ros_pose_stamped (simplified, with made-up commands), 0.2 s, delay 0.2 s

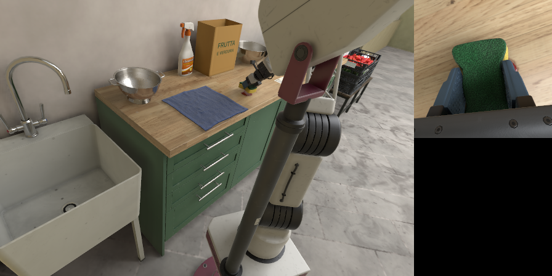R 809 -253 1044, 58 18 -80, 29 -96 0, 48. Camera -385 516 1639, 73 -33 -60, -33 -94 12
pose: {position: {x: 0.8091, y: -0.2530, z: 1.0439}, orientation: {x: -0.937, y: -0.140, z: -0.316, w: 0.048}}
gripper: {position: 0.0482}

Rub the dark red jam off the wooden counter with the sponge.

pose: {position: {x: 0.8142, y: -0.2612, z: 1.0227}, orientation: {x: -0.938, y: -0.135, z: -0.316, w: 0.047}}
gripper: {position: 0.0467}
